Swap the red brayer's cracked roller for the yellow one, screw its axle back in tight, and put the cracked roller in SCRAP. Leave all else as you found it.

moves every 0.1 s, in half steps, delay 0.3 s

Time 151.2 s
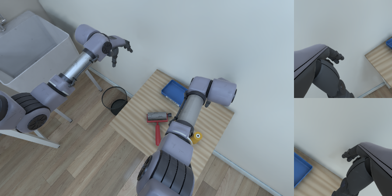C562 R563655333500600500560500580096t515488623i526605624m505606625r484606622l460602603e503586250 L458644383500600500440500420096t515512623i526395624m505394625r484394622l460398603e406597292

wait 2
Lr501511501l500502501
Lr504542494l505524507
Lr505563467l511553495
Lr503550447l512560467
Lr501522457l507538454
Lr500504479l502510466
Lr500501493l499499485
Lr500500495l500499494
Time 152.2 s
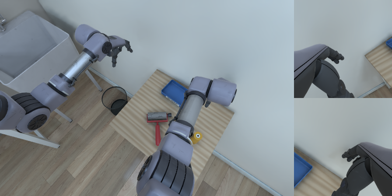C562 R563655333500600500560500580096t515488623i526605624m505606625r484606622l460602603e503586250 L458644383500600500440500420096t515512623i526395624m505394625r489457591l471452597e406597292

Rm500498500 Ll500500496
Rm500481499r501490501l500498501
Rm500456485r504458494l505476507
Rm500445462r505437467l511447495
Ri500499500m500459456r503449447l512440467
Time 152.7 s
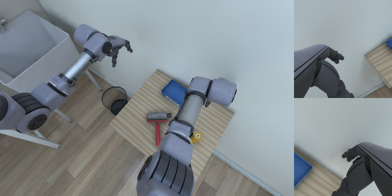C562 R563655333500600500560500580096t515488623i526605624m505606625r484606622l460602603e503586250 L458644383500600500440500420096t515512623i526395624m505394625r489460566l473462561e406597292

Rm500482469r501478457l507462454
Rr500496479l502490466
Ri500501500m500499494r500499493l499501485
Rm500500495r500500495l500501494
Rl500500496 B498501497
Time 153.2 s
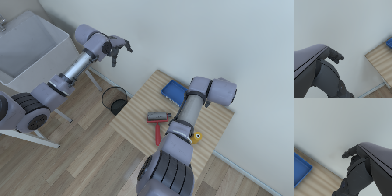C562 R563655333500600500560500580071t515488623i526604625m505544581r489540575l473537577e503586250 L458644383500600500440500420096t515512623i526395624m505394625r489460566l473462560e406597292

B491505491
B482511482
B472517472
B464522463
B456526456
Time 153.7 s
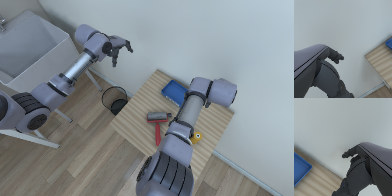C562 R562655330500600500561500579071t515488623i526605625m505543574r489540566l473538560e500586247 L459644382500600500439500421096t515512623i526395624m505394625r489460566l473462560e404597292

B451529450
B447533445
B444536441
B443537440
B441538438
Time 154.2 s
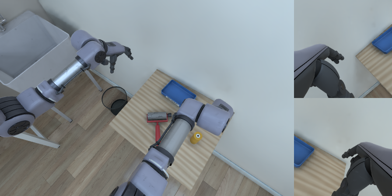C562 R552655302500600500573500569071t515488623i526605625m505543574r489540566l473538560e476586229 L458644369500600500427500431096t515512623i526395624m505394625r489460566l473462560e389597289

B441537439
B444535442
B449532447
B454529451
B459525457
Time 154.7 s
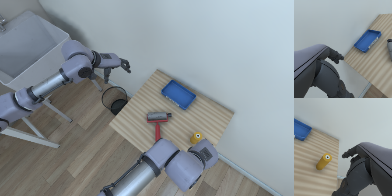C562 R533655269500600500585500553071t515488623i526605625m505543574r489540566l473538560e448586214 L454644354500600500415500447096t515512623i526395624m505394625r489460566l473462560e373597288

B467520466
B475515475
B484510483
hold
hold
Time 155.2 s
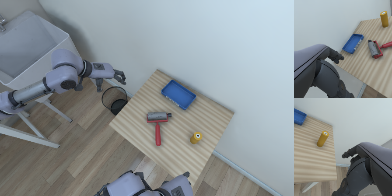C562 R512656245500600500593500538071t515488623i526605625m505543574r489540566l473538560e419586205 L449644342500600500407500462096t515512623i526395624m505394625r489460566l473462560e358597291

hold
hold
hold
hold
R502488506503500501500t500503501i500497501 L507490496t500497501i500503501m500503500
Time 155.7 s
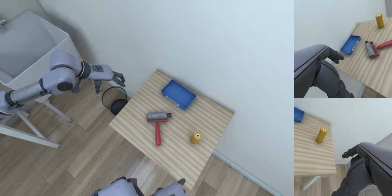C562 R509655241500600500594500535071t515488623i526605625m505543574r489540566l473538560e414586204 L449644340500600500406500465096t515512623i526395624m505394625r489460566l473462560e356597292

R504474511506502505500t500506501i499494501 L514476491499502498500t500494501i499506501m500507500
R507450523511502507500t500509501i499491501 L526456483501504496500t500491501i499509501m500510500
R510432531514502510500t500510500i499490500 L536440476501506496500t500490501i499510500m500510500
R511418536516502512500t500510500i499490500 L545428469499506496500t500490500i499510500m500510500
R511412543517504514500t500511500i499490500 L549422468499506496500t500489500i499510500m500511500
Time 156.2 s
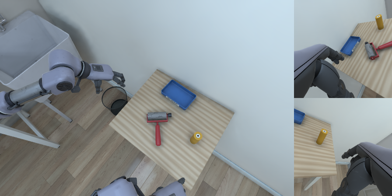C562 R509653243499600502594501534067t515491624i526602626m505543574r489540566l473538560e414586204 L450642339501600500406501466096t515509624i526398625m505397625r489460566l473462560e357597291

R509412543517502515500t500511500i499490500 L549420468499506496500t500489500i499510500m500511500
R509412543519500515500t500511500i499489500 L549420468500508494500t500489500i499510500m500511500
R511414543517500515500t500511500i499489500 L549420468500508494500t500489500i499510500m500511500
R510416545517498514500t500511500i499489500 L547424469501508496500t500490500i499510500m500511500
R509414548517496514500t500509500i500495500 L549422468501508496500t500492500i500505500m500505500
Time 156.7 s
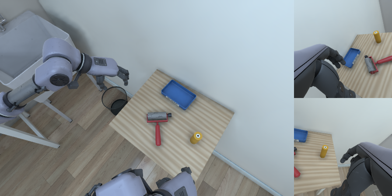C562 R511632252489598516594506532042t515507624i524585626m505543574r489540566l473538560e418582209 L461623331505600500404504471064t515493625i524414626m505414625r489460566l473462560e367596287

R506416546517496514500t500507500i500495500 L547424469500510494500t500497500i500504500m500503500
R507414548517496515500t500501500i499493499 L548420466500510494500t500501500
R507416550517494514500t501514497i498479495m500500498r500500498l500500498 L547420469501508496500t500496499i500505499m500504499r500500499l500500499
R509416549517494514500t500501500i500499500m500500501r500501500l500499500 L549422468501508496500t500499500i500501500m500501500r500499500l500501500
R509416549515494514500t500505499i500498499m500500501r500500499l500499500 L549422468500510494500t500498500r500500501l500500501
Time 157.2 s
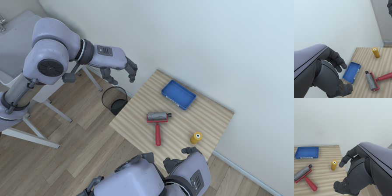C562 R513609265476592531593512536021t515522624i523572626m505543574r489540566l473538560e427573213 L474603323510599500403510478038t515480625i523426626m505427625r489460566l473462560e383591281

R510416545515492514500t499495501i501510502r500500501l500500501 L547422469500510494500r500500501l500500501
R510416545514490512500 L547422469503510495500i500499500
R514416544514490510500 L547422469503510495500
R514416544514488510500 L547424469503510495500
R513418542514490510500 L545428469503510495500
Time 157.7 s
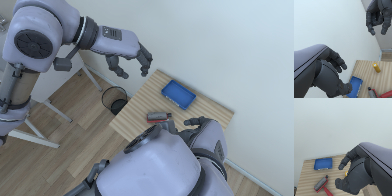C562 R515584280461582543588518544013t515527624i522566625m505543574r489540566l473537559e440556217 L488579313516599500402515487035t515478624i523428626m505428625r489460567l473463560e402578276

R512426538512490511500 L542434472503508495500
R510442531509492508500 L531448478501506496500
R508462518506496505500 L520466485501504497500
R500484508 L508486493
hold
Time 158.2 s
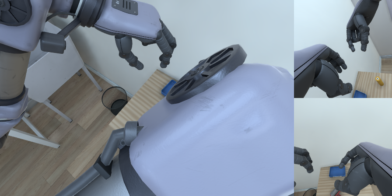C562 R518563291449572547581521555016t515524624i522569625m505543574r489540566l473537560e451533219 L499560305520598501402520496035t515478624i523428626m505428625r489460567l473463560e413566273

R500500500502500499500
hold
hold
hold
R500506500 L500504500
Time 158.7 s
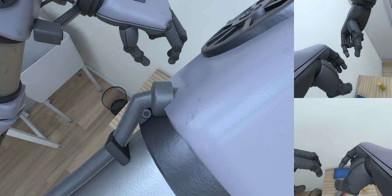C562 R519560293448571548580521556016t515524624i522569625m505543574r489540566l473537560e452531219 L501557304520598501402520498035t515478624i523428626m505428625r489460567l473463560e414565273

R500514500e500510500 L500514500e500514500
R500524500e500520500 L500524500e501526502
R500532500e500532500 L500534500e501536502
R500538500e500538500 L500538500e501540502
R500548500e500542500 L500546500e498546501
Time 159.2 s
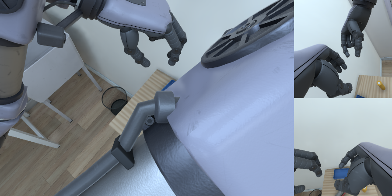C562 R519563293448571548580521556016t515524624i522569625m505543574r489540566l473537560e452533219 L501561304520598501402520498035t515478624i523428626m505428625r489460567l473463560e414568273

R500554500e500544500 L500552500e496548499
R500546500e500542500 L500546500e498546501
R500544500e500544500 L500546500e498546501
R500542500e500544500 L500544500e500544500
R500544500e500544500 L500544500e498544501
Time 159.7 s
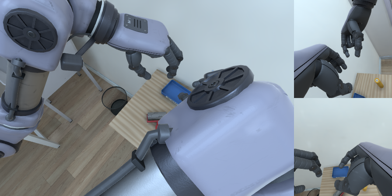C562 R519575293448571548580521556016t515524624i522569625m505543574r489540566l473537560e452544219 L501573304521598501402521498035t515478624i523428626m505428625r489460567l473463560e413579273

R500542500e500542500 L500540500e500542500
R500542500e500542500 L500542500e500542500
R500540500e500540500 L500540500e500542500
R500542500e500540500 L500542500e500542500
R500542500e500540500 L500540500e500542500
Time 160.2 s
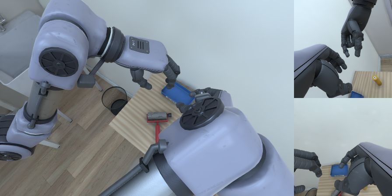C562 R519585293448571548580520556016t515524624i522569625m505543574r489540566l473537560e452553219 L501583304521598501402521498035t515478624i523428626m505428625r489460567l473463560e413588273

R500540500e500540500 L500540500e500542500
R500542500e500542500 L500542500e500544500
R500542500e500544500 L500544500e498544501
R500542500e500542500 L500542500e500542500
R500542500e500542500 L500540500e500542500
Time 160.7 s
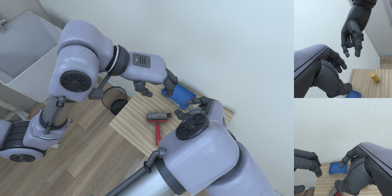C562 R519597293448571548580520556016t515524624i522569625m505543574r489540566l473537560e452567219 L501595304521598501402521498035t515478624i523428626m505428625r489460567l473463560e413602273

R500540500e500542500 L500540500e500542500
R500540500e500542500 L500542500e500542500
R500540500e500540500 L500542500e500542500
R500542500e500542500 L500540500e500542500
R500542500e500542500 L500542500e500544500
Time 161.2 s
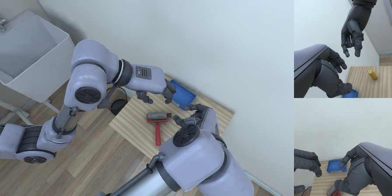C562 R519609293448571548580520556016t515524624i522569625m505543574r489540566l473537560e452578219 L501606304521598501402521498035t515478624i523428626m505428625r489460567l473463560e413613273

R500544500e500544500 L500544500e500544500
R500542500e500542500 L500542500e500544500
R500536500e500542500 L500536500e503540501
R500524500e500532500 L500524500e505530503
R500514500e500520500 L500514500e503520501
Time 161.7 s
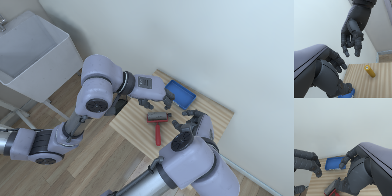C562 R519620293448571548580520556016t515524624i522569625m505543574r489540566l473537560e452589219 L501618304521598501402521498035t515478624i523428626m505428625r489460567l473463560e413624273

hold
hold
R500502500
R500506500 L500506500
R500512500e500508500 L500512500e498510501
R500520500e500518500 L500520500e500520500
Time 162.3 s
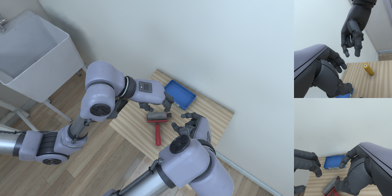C562 R519623293448571548580520556016t515524624i522569625m505543574r489540566l473537560e452594219 L501621304521598501402521498035t515478624i523428626m505428625r489460567l473463560e414629273

R500528500e500530500 L500530500e501530502
R500536500e500538500 L500538500e501538502
R500544500e500542500 L500544500e498544501
R500554500e500546500 L500552500e496548499
R497552499e500544500 L500550500e496546499
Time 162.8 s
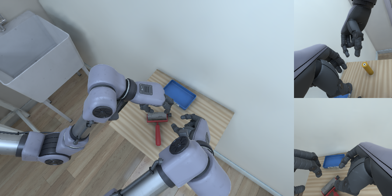C562 R519627293448571548580520556016t515524624i522569625m505543574r489540566l473537560e452598219 L501625304521598501402521498035t515478624i523428626m505428625r489460567l473463560e414632273

R499542498e500540500 L500542500e498540501
R500538500e500538500 L500538500e500540500
R500538500e500538500 L500538500e500540500
R500538500e500538500 L500538500e500540500
R500540500e500538500 L500540500e500540500
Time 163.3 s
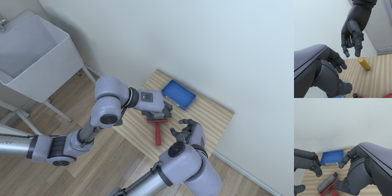C562 R519640293448571548580521556016t515524624i522569625m505543574r489540566l473537560e452609218 L501637304521598501402521498035t515478624i523428626m505428625r489460567l473463560e413644273

R500542500e500538500 L500540500e500542500
R500540500e500538500 L500540500e500540500
R500538500e500538500 L500538500e500540500
R500538500e500538500 L500538500e500540500
R500538500e500538500 L500538500e500540500
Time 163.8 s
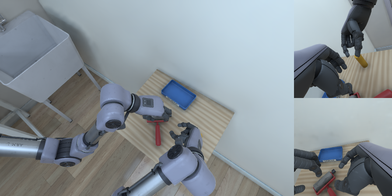C562 R519651293448571548580521556016t515524624i522569625m505543574r489540566l473537560e452621218 L501649304521598501402521498035t515478624i523428626m505428625r489460567l473463560e413656273

R500538500e500538500 L500538500e500540500
R500538500e500540500 L500540500e501540502
R500540500e500540500 L500540500e500540500
R500540500e500540500 L500540500e500540500
R498540501e500538500 L500540500e500540500
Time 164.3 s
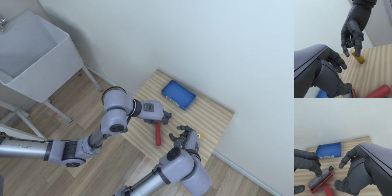C562 R519661293448571548580520556016t515524624i522569625m505543574r489540566l473537560e452630218 L501658304521598501402521498035t515478624i523428626m505428625r489460567l473463560e413665273

R500536500e500536500 L500536500e500538500
R500538500e500538500 L500536500e500538500
R500536500e500538500 L500536500e501538502
R500540500e500540500 L500540500e500542500
R500540500e500540500 L500542500e500542500
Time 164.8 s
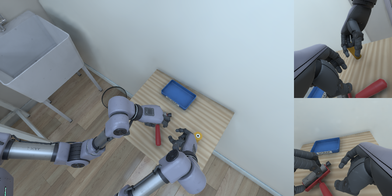C562 R519671293448571548580521556016t515524624i522569625m505543574r489540566l473537560e452640219 L501669304521598501402521498035t515478624i523428626m505428625r489460567l473463560e413675273

R500542500e500540500 L500542500e500542500
R500540500e500540500 L500538500e500540500
R500536500e500538500 L500534500e503538501
R500524500e500532500 L500524500e505532503
R500514500e500520500 L500516500e503522501
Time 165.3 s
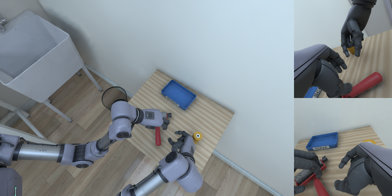C562 R519683293448571548580520556016t515524624i522569625m505543574r489540566l473537560e452653219 L501680304521598501402521498035t515478624i523428626m505428625r489460567l473463560e413688273

hold
hold
hold
hold
hold
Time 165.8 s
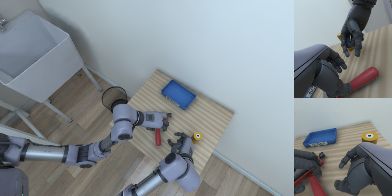C562 R519687293448571548580521556016t515524624i522569625m505543574r489540566l473537560e452658219 L501685304521598501402521498035t515478624i523428626m505428625r489460567l473463560e414692273

L495518506
L491534511
L492540509497500499500
L497534503t500498500i500503500m500502500
L500524500t500495500i499506500m500505500
L503514501t500491500i499509500m500508500
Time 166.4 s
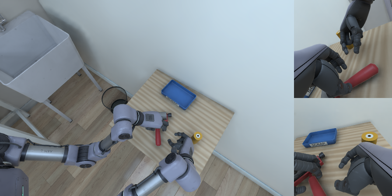C562 R519687293448571548580520556016t515524624i522569625m505543574r489540566l473537560e452658219 L500688305520598501402520497035t515478624i523428626m505428625r489460567l473463560e412695273

Lt500489500i499510500m500510500
L498502501t500492500i499506500
Lt500500499i500503499m500501499
L499502498500502500500t501484494i499510496m500507496r500500498l500500498
L497502497500508500500t503469487i499517494m500514493r500500497l500500497
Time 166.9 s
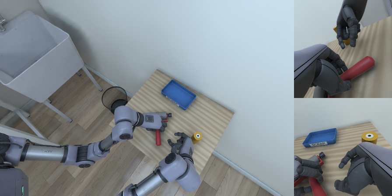C562 R519687293448571548580520556016t515524624i522569625m505543574r489540566l473537560e452658219 L500694305521598500402521497021t515471625i522436626m505436626r489460567l473463560e410697274

L492500494502516499500t506458479i498522491m500519491r500500497
L486500490500524500500r500500497l500500497
L483500486500532500500i498523491r500500497
L481500487500536500500i498523490m500519491r500500497l500500498
L481500487500536500500r500500497l500500498
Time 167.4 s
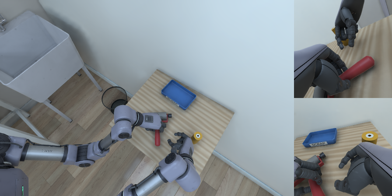C562 R519687293448571548580520556016t515524624i522569625m505543574r489540566l473537560e452658219 L499694305521598499402521505017t515469624i522437626m505438625r489460564l473463557e409698276

L483500486500536500500
L483500486498536501500r500499497l500499498
L483500486498536501500
L483500486500534500500t505461481m500518491r500499498l500499498
L483500485500536500500
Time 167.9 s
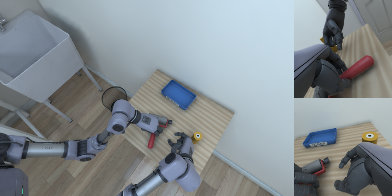C562 R519687293448571548580520556016t515524624i522569625m505543574r489540566l473537560e452658219 L494694301520598493408521533016t515469624i522437626m505438625r489460559l473462554e408699282

L483500485501536502500t505462481i498522491m500517491r500499499l500499499
L486500490501528502500
L489500493498520501500
L494506495498512501500t505462482m500517492r500499499l500499499
L495512497
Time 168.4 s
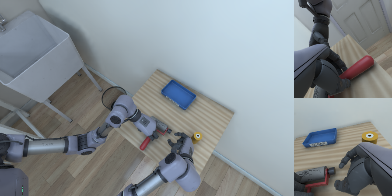C562 R519687293448571548580520556016t515524624i522569625m505543574r489540566l473537560e452658219 L489694297516598487425521563017t515469624i522437626m505438625r488458557l472461552e408698289

L497518497
L495524497
L495524497
hold
Lt505461481i498523491m500518491
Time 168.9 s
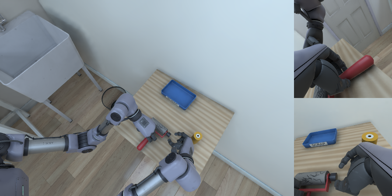C562 R519687293448571548580520556016t515524624i522569625m505543574r489540566l473537560e452658219 L488694296516598485430522568016t515469624i522437626m505438625r488457556l472460551e407698290

hold
R496504499
R490514507503498497500
R484526516508496493500
R481532519510496493500
R483528518510496493500t500501500i500499500
R487518512t500505500i499496500
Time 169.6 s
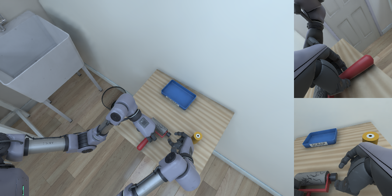C562 R518689294449571549580518557016t515524624i522569625m505543574r489540566l473537560e450662219 L488694296516598485430522568016t515469624i522437626m505438625r488457556l472460551e407698290

R495510504501498497500t500508500i499492500
Rt500510500i499490500
Rt501504499i500497499m500500499
R497504497t502517494i499488494m500500497r500500498l500500498
R497504497502502499500t503532486i498475486r500500497
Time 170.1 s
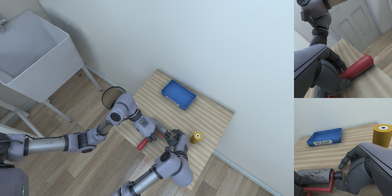C562 R516694298451570551579511560012t515527624i522565625m505543574r489540566l473537560e448666220 L488694296516598485430522568016t515469624i522437626m505438625r488457556l472460551e407698290

R497502497506502494500t504540480i497468480m500500497l500500497
R499502496513500488500t505539481m500500497r500500497
R498504494524500478500t506540480i497467480m500500497r500500497l500500498
R498506494537500470500m500500497l500500498
R496506493543500463500i497467481m500500497r500500497l500500498
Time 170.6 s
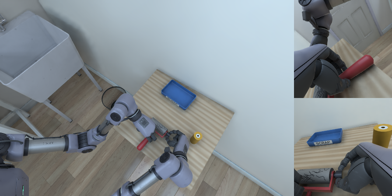C562 R515693298452570553579508560007t514530624i522560624m505544571r489540563l473537557e447669220 L488694296516598485430522568016t515469624i522437626m505438625r488457556l472460551e407698290

R496506493541502464500t504531487i498474487
R499506496528502475500t501511497i499491497m500500501r500500501l500500501
R501506497515500487500t500499500i500500499m500500502
hold
Rt499500500i500501500
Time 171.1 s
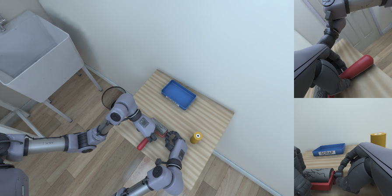C562 R515693297472561574576467556006t515530624i522560624m505544567r489540559l473537554e438689215 L488694296516598485430522568016t515469624i522437626m505438625r488457556l472460551e407698291

Ri500501500
Rt499499499i500503500
Rt499499499i500504500
R497498499499500498500i500503500
R499488496496496489500t500499500i500500501
